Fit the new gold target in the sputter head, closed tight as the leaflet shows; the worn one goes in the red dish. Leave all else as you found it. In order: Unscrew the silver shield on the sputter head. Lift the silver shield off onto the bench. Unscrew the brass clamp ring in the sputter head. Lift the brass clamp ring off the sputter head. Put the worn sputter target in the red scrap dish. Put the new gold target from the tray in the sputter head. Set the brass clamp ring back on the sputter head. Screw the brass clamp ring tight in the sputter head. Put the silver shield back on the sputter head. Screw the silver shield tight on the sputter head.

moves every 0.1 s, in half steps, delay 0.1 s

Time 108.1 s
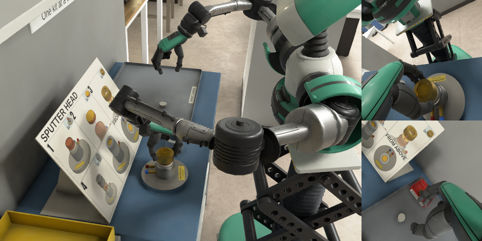C535 R490658548499600500403499474046t515517625i524577625m507577625r490541566l479539560e573619615 L490678457500600500408500461043t519482624i523423626m505424625r490457556l478458551e529620398

L500500500500500500500
Lt491472492
hold
hold
hold
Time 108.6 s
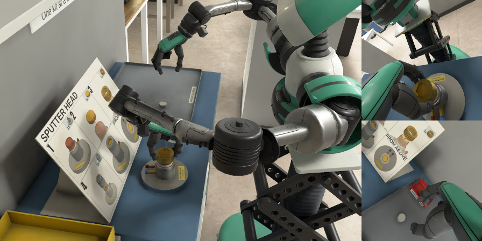C535 R490658548499600500403499474046t515517625i524577625m507577625r490541566l479539560e573619615 L490678456500600500408501461043t517482624i524423626m505424625r490457556l478458551e529621398

Lt495474493i500514497m501512496
L502498500500500500500t496487498i500507499m501506499
L502498500500496500500t499500500i499500500m500500501
L500498500500496500500t500501500i499499500m500499500
L500494500500496500500t500501500i500498500m500498500
L500474500500496500500t500501500i500498500m500498499
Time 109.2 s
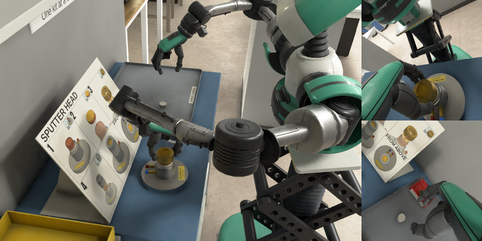C535 R490658548499600500403499474046t515517625i524577625m507577625r490541566l479539560e573619615 L491678456500600500409501458047t518484624i523421626m505422626r490457556l478458551e529621397

L501452504500490500500t500502500i500497500m500497500
L506454519500462500500t499509500i500492500m500492500r500500503l500501501e516478480
L510468537500428500500t498511500i500490500m501490500r500501504l501502505e530480460
L513486546500406500500i500494500r501504505l500501504e540486448
L513496550500400500500r500502505l500501503e543486447
